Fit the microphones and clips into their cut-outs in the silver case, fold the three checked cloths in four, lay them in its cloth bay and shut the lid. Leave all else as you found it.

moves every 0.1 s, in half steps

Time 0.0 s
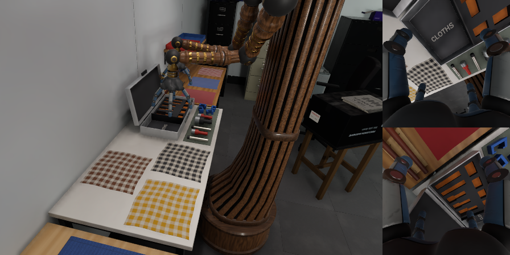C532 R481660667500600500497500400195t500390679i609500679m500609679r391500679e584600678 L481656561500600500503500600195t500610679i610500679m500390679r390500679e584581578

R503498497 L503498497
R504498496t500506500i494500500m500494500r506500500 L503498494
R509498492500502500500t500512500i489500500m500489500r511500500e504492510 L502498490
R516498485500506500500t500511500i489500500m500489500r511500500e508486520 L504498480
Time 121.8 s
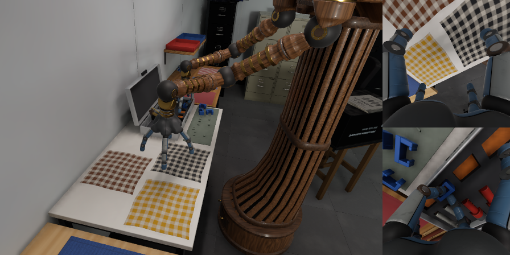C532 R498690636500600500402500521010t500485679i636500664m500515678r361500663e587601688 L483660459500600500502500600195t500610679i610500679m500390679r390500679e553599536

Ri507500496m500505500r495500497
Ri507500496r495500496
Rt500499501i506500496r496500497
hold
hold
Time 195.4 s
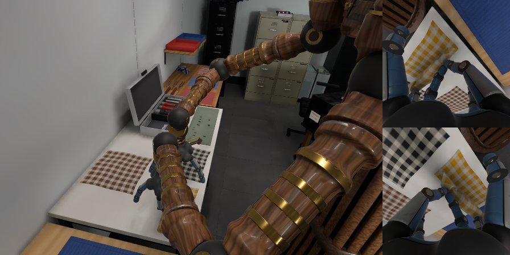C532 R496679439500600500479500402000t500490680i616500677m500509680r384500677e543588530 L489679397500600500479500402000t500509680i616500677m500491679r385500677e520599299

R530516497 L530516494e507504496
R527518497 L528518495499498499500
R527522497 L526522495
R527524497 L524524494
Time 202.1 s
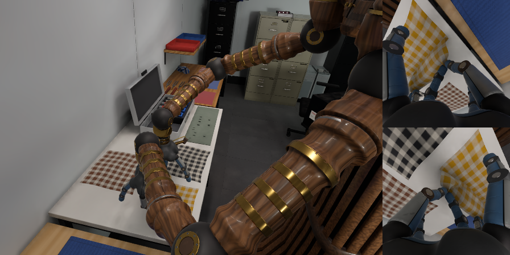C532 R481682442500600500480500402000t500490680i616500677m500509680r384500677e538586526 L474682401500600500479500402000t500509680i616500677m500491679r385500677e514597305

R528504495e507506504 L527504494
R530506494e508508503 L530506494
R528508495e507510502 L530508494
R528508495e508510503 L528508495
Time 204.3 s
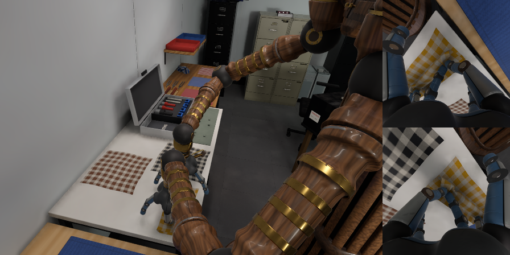C532 R501695438500600500479500402000t500490680i616500677m500509680r384500677e547596527 L494695396500600500479500402000t500509680i616500677m500491679r385500677e525604299

hold
R504500502t500520487i504500498m500474481r496500498 L503500500t500481487i504500499m500527481r496500498
R506500500t500506493i516500491m500490490r484500491 L506500500t500495494i513500493m500510491r485500492
R509500497t500492498i517500491m500507497r483500491 L510500499t500510499i524500486m500493498r474500484
R511502498t500488500i521500487m500513500r479500487 L511502498t500512500i521500486m500487500r479500487
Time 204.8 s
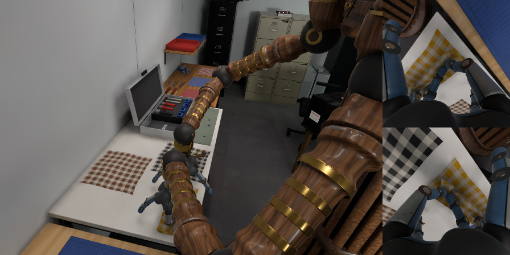C532 R502695438500600500479500402004t500487677i631500669m500511676r369500669e547596527 L495695396500600500479500402004t500513678i633500668m500489677r366500667e525605298

R513502499t500487502i516500489m500514502r483500488 L511502498t500513501i515500489m500486501r486500490
R510502499t500493501i511500491m500510502 L510502499t500506501i510500492m500490502r491500493
R507500499t500499500i506500495m500503501r494500494 L507502499500498500500i506500495m500497501
R506500500i505500496 L507500499
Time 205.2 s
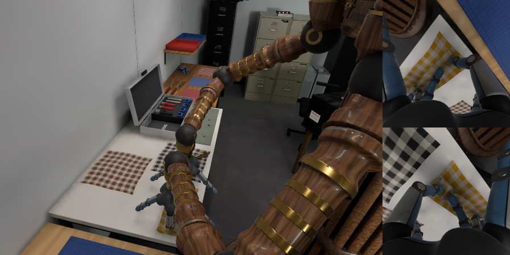C532 R504695437500600500479500402025t500478679i643500661m500522679r357500660e548596527 L496696396500600500480500402025t500522679i645500658m500477679r354500658e526605298

Lt500499500
Rt500504498i501500499m500494497r498500498
Rt500505498i495500504r501500500
Rt500503499i493500506m500496498r501500501
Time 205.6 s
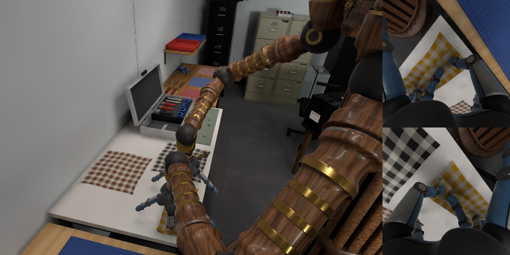C532 R504696437500600500479500402016t500482677i643500660m500518676r362500665e548596528 L497696396500600500480500402024t500522679i646500658m500478679r354500657e527605298

Ri493500506m500500501
Rt500496502i505500496m500504503r495500495
Rm500504502
Rt500497501r492500493
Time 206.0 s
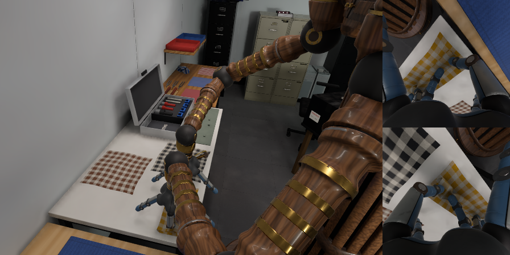C532 R504696437500600500479500402022t500479679i644500659m500521679r362500665e548596527 L497696396500600500480500402024t500522679i646500658m500478679r354500657e527605298

Rr492500493
Rr491500492
Rt500497500m500503500r496500496 Lt500503500m500498500
R501500499t500492500m500508500 L500500503t500508500m500492500
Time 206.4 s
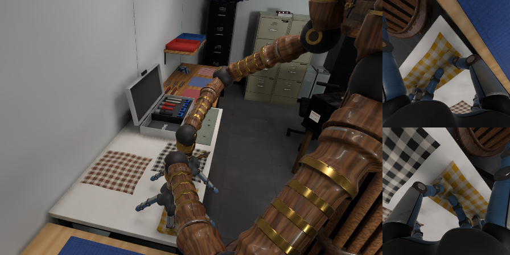C532 R504696437500600500479500402026t500477679i645500658m500522679r356500660e548596528 L497696396500600500480500402026t500523679i646500658m500477679r354500657e527605298

R499500499t500487500m500514500r497500497 L497500503t500513500m500487500
R496500498t500489500r496500496 L496500504t500511500m500488500
R492500497 L494500505
R489502497 L491502508
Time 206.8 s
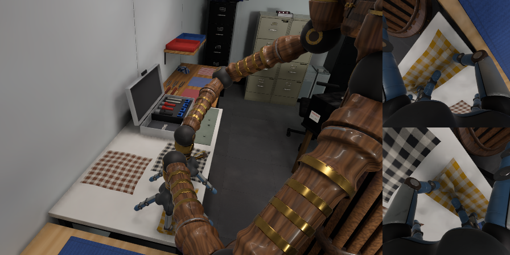C532 R502696437500600500479500402050t500465679i645500658m500534679r357500660e547597526 L495696397500600500480500402050t500535679i646500658m500466679r354500657e526605299

R489502497 L490502510500502500500
R489504494 L491504511
R490506493m500504501 L494506511m500496501
R496508493m500506501e489498488 L500508511m500494501
